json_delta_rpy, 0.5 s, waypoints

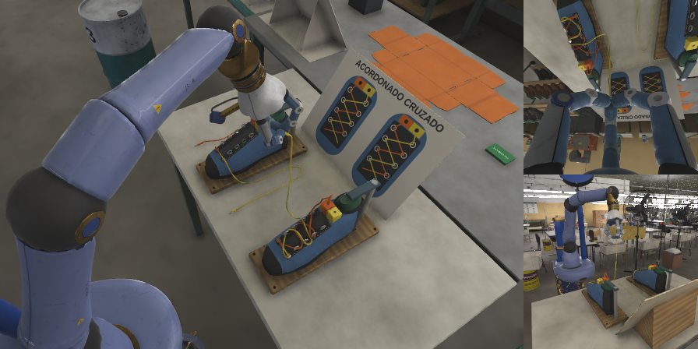R 572 136 342, 39 -15 -91, 67 72 18, 0, tips 0 -9 132, 8 6 132, -5 3 131. Base. Camera 279 -277 856, 31 53 -79, 86 -50 0

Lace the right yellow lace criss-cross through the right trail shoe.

{"arm": {"position": {"x": 56.0, "y": -6.5, "z": -141.6}, "rotation": {"roll": 3.9, "pitch": 5.6, "yaw": 7.4}, "thumb": {"thumb_x": 0.0, "thumb_y": 4.4, "thumb_z": -2.9}, "index": {"index_x": -6.8, "index_y": -4.9, "index_z": -5.1}, "middle": {"middle_x": 4.4, "middle_y": -2.8, "middle_z": -3.4}}, "base": {"forward": 0.0, "left": 0.1, "turn_left": 0.0}}
